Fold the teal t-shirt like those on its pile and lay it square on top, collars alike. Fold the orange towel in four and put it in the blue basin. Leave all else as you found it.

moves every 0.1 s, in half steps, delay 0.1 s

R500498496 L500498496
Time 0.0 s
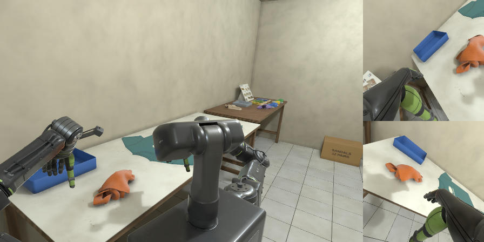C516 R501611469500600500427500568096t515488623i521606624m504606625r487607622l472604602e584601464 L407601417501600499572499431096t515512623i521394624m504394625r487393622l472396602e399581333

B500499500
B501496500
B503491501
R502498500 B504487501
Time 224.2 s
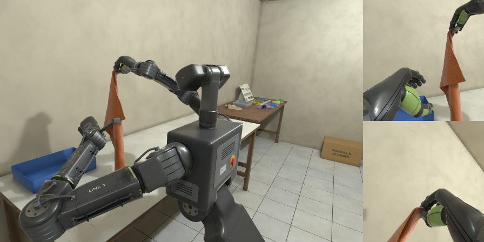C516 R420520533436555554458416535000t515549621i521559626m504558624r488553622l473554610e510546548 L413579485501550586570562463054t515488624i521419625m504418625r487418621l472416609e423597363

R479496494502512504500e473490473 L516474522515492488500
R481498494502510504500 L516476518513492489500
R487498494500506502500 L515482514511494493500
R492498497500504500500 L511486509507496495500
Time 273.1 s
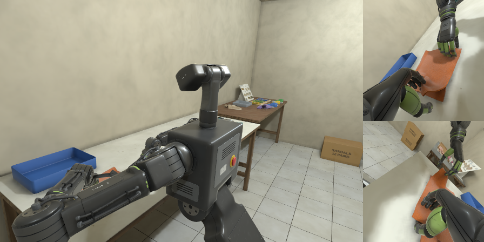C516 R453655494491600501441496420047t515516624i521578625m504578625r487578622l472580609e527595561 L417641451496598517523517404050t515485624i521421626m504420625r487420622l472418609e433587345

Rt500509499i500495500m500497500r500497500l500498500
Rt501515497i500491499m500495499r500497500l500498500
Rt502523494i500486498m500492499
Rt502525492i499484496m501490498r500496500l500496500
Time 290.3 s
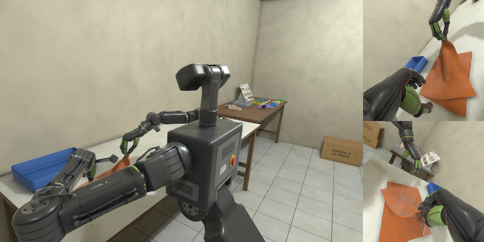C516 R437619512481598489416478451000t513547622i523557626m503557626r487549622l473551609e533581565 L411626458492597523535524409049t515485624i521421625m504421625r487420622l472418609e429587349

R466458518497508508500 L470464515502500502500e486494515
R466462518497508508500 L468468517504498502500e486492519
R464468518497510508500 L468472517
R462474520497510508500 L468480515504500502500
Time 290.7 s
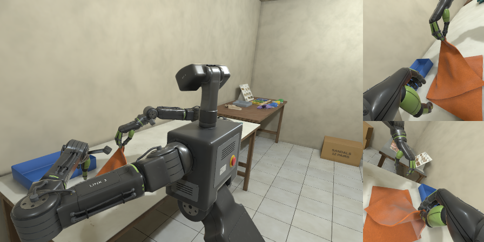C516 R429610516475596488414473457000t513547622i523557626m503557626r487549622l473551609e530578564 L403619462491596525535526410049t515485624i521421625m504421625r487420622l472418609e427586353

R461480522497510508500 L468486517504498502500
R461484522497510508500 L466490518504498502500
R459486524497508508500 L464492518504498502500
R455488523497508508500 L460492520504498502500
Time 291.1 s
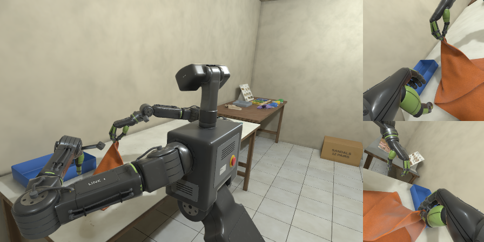C516 R420606520469594488413467464000t513547622i523557626m503557626r487549622l473551609e526578563 L396616466489596527536529411049t515485624i521421625m504421625r487420622l472418609e424587357

R453490523499510508500 L460492520504498502500
R453490523499510508500e469498487 L460494520506498503500
R455492525497508508500e473498487 L460494520506496503500
R455494525497508508500 L462496520
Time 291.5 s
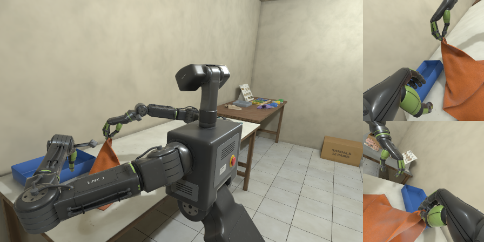C516 R409604525464592488412462471000t513547622i523557626m503557626r487549622l473551609e519578560 L386615470488595530537532413049t515485624i521421625m504421625r487420622l472418609e421588362

R455496523499508508500 L464498520504498502500
R457502523499508508500 L464502520506498503500
R459508524499508508500 L464508520506496503500
R459516522499506508500 L466516518506496503500
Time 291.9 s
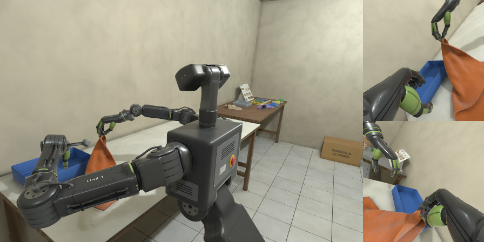C516 R397604531458590489413456477000t513547622i523557626m503557626r487549622l473551609e511581556 L376616475486593533538536415049t515485624i521421625m504421625r487420622l472418609e419590369

R459518522499506508500 L468520519506498505500
R464522520499506508500 L470522517504498504500
R470520517499504506500 L474520513504498502500
R478516514500504504500 L483514510
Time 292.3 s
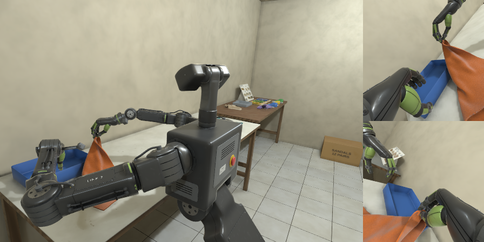C516 R387609536453588490414452481000t513547622i523557626m503557626r487549622l473551609e505585551 L368621480483592536539539417049t515485624i521421625m504421625r487420622l472418609e418594374

R487510509500504504500 L489510507502498502500
R496504504
hold
hold
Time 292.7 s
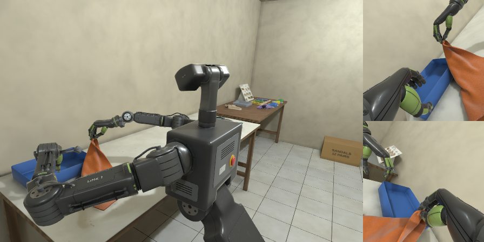C516 R384612538451587490415450483000t513547622i523557626m503557626r487549622l473551609e503587549 L366623481482591537539541418049t515485624i521421625m504421625r487420622l472418609e418595375

hold
hold
L502498500
R504494500
hold
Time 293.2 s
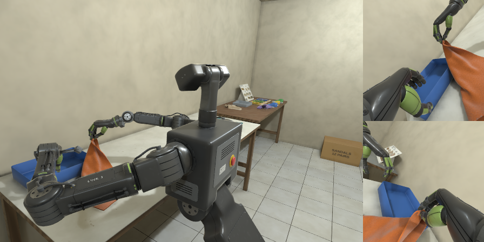C516 R384611538451587490415450483000t513547622i523557626m503557626r487549622l473551609e503587549 L366623481482591537539541418049t515485624i521421625m504421625r487420622l472418609e418595375

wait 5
R504498498
hold
R506500499 L506498499
R508504497500498500500 L513498495498504500500
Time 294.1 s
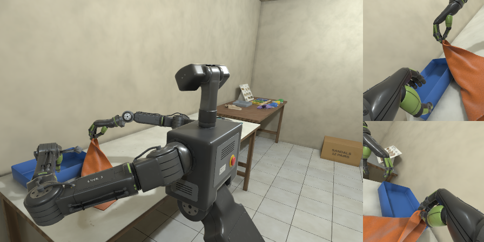C516 R384611537451587490415450483000t513547622i523557626m503557626r487549622l473551609e504587549 L366623481482591537539541418049t515485624i521421625m504421625r487420622l472418609e418595375

R513510495500498498500 L519498490494510497500
R519518492500498496500 L528498485492514497500
R523524488501496494500 L536500482490518497500e502488486
R526530487501496494500e511504507 L545504477486522496500e502486484
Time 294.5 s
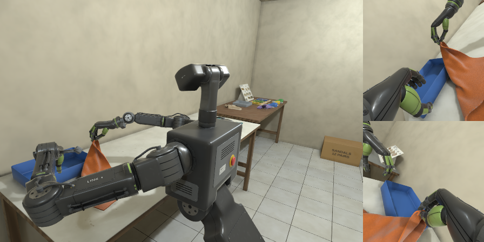C516 R386614536453588490414452481000t513547622i523557626m503557626r487549622l473551609e505588550 L369623479486593535535537414049t515485624i521421625m504421625r487420622l472418609e418594373

R528534487503494494500 L549504475486524496500
R527532489503494494500 L547506477486524496500
R526534487501496492500 L547508479486524496500
R523532488501496492500 L549508477486524496500
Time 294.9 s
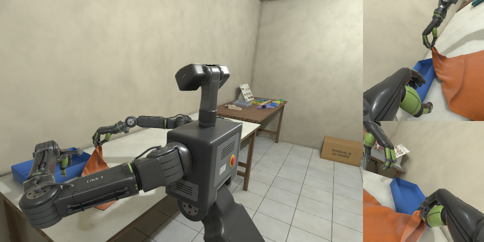C516 R392622533458590489413457477000t513547622i523557626m503557626r487549622l473551609e509590553 L380625472494596526518527405049t515485624i521421625m504421625r487420622l472418609e419591369

R523532488501494492500 L549508477486522496500
R523532488501494494500 L549508479490520499500
R523532488503496494500 L550510481492518499500
R521530490503496494500 L551512479490518499500
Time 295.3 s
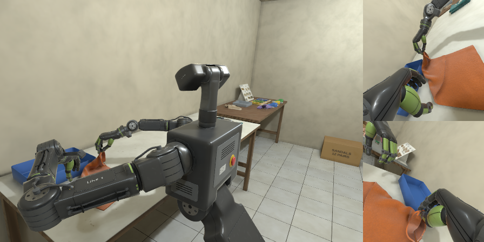C516 R397629531463592488412461474000t513547622i523557626m503557626r487549622l473551609e511592553 L390627468499598519504519402049t515485624i521421625m504421625r487420622l472418609e420591367

R521530490503494494500 L550512481490518501500
R519530490503494494500 L548514483492518501500
R517530492501496494500 L548514483492518499500
R515526494501496494500 L544514485492516499500
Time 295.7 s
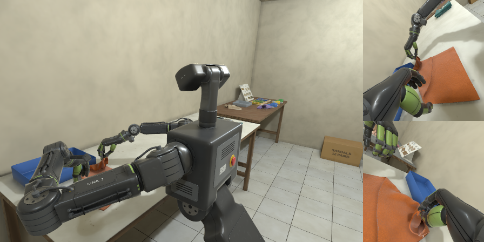C516 R401636529467594489411466469000t513547622i523557626m503557626r487549622l473551609e512595554 L400631463500599512490512401049t515485624i521421625m504421625r487420622l472418609e421591363

R515522494500496496500 L538512488494514501500
R511514495500496498500 L527508491496510500500e500494496
R508508497e498494502 L519504496496506500500
Re496492502 L510498499
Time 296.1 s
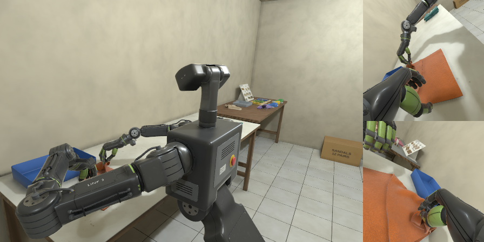C516 R403642528471595489411468467000t513547622i523557626m503557626r487549622l473551609e513597553 L408634460502600508480508402049t515485624i521421625m504421625r487420622l472418609e422591362

hold
R502498500
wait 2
L502498500
Rt505519491i497483493m502490496r500501500l500501500
Rt503504498i497492497m502496498r500505500l500505500
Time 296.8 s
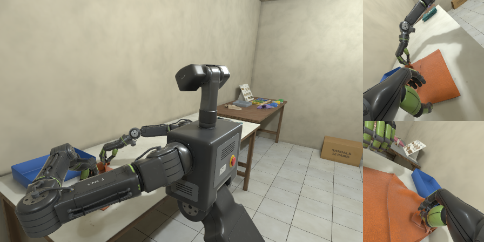C516 R404642527471595489411469466000t513547622i523557626m503557626r487549622l473551609e513596554 L409634460502600507479507402049t515485624i521421625m504421625r487420622l472418609e422591362

R502496500t502489502i498501499m501502499r500511500l500510500
Rt502486503i498503499m501503499
Rt503485503l500507500
R504496500t502491502i499502499l500503500
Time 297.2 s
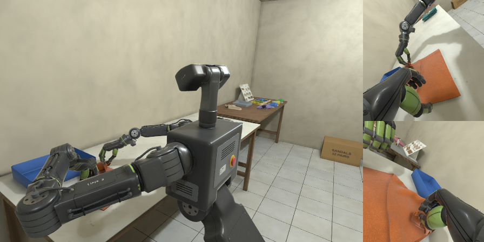C516 R404642527471595489411469466006t515537624i521559625m504559625r487559622l473560609e513596554 L409634460502600507479507402049t515485624i521421625m504421625r487420622l472418609e422591362

Rt500498500i500501500
Rt499497500i500504500m500504500r500504500l500504500
Ri500505500m500505500r500505500l500505500
R502496500t500497500i500504500m500504500
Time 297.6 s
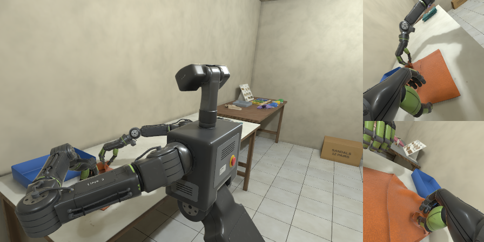C516 R404642527471595489411469466015t515531624i521562625m504562625r487562622l472564609e513596554 L409634460502600507479507402049t515485624i521421625m504421625r487420622l472418609e422591362

hold
Rt500496500i500503500m500503500r500503500l500503500
Rt500495500i500505500m500505500r500505500l500505500
R502496498t500496500i500503500m500503500r500503500l500503500
Rt500493500i500507500m500507500r500507500l500507500
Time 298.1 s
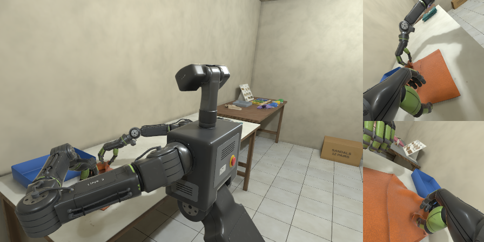C516 R404642527471595489411469466025t515527624i521567625m504567625r487567622l472569609e513596554 L409634460502600507479507402049t515485624i521421625m504421625r487420622l472418609e422591362

R504496500t500494500l500506500
R504496500
hold
hold
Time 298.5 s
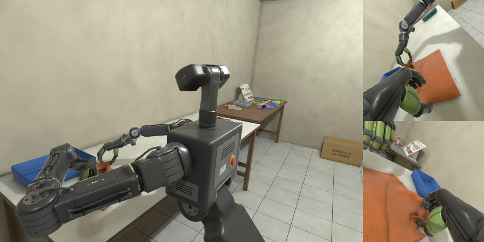C516 R404641527471595489411469466038t515520624i521573625m504573625r487574622l472576609e513595554 L409634460502600507479507402049t515485624i521421625m504421625r487420622l472418609e422591362

Rt500497500i500503500m500503500r500503500l500503500
Rt500496500i500504500m500504500r500504500l500504500
R502496500l500503500
hold
Rt500498500i500502500m500502500r500502500l500502500
hold
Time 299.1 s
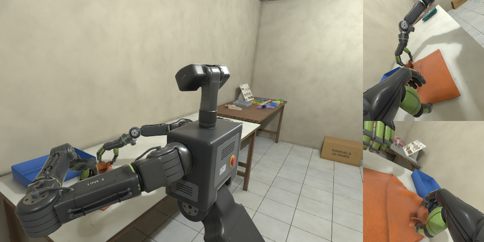C516 R404641527471595489411469466048t515515624i521578625m504578625r487579622l472581609e513595554 L409634460502600507479507402049t515485624i521421625m504421625r487420622l472418609e422591362

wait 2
R506492499502498498500
R510486499502498496500
R516480500502496496500
R520474500503492494500
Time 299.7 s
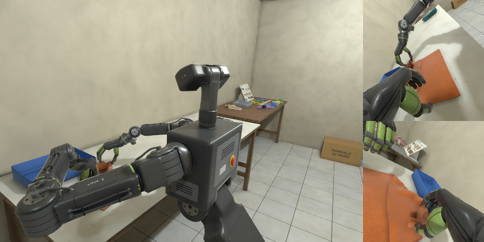C516 R404640527472595489411470465049t515515624i521579625m504579625r487579622l472582609e513594554 L409634460502600507479507402049t515485624i521421625m504421625r487420622l472418609e422591362

R524470501503492494500
R526468499503490492500
R524468499503490492500
R520472498503492494500
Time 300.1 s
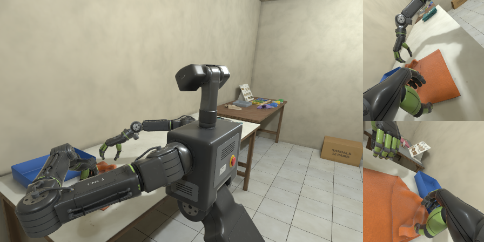C516 R409634527477597490412475459049t515515624i521579625m504579625r487579622l472582609e515591556 L409634460502600507479507402049t515485624i521421625m504421625r487420622l472418609e422591362

R516478500500494496500
R512484499500496496500
hold
R504496500
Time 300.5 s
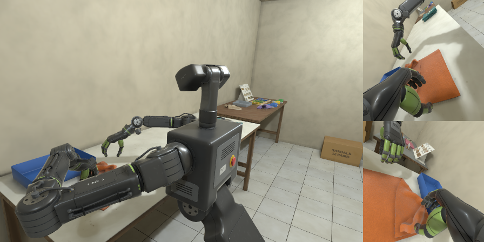C516 R412630527481598490413479455049t515515624i521579625m504579625r487579622l472582609e516588557 L409634460502600507479507402049t515485624i521421625m504421625r487420622l472418609e422591362

hold
hold
R512498497500496500500 L506498499500502500500
R525498493502492498500 L508500499500504500500l500501500
R537500490502488496500 L512502497500506500500
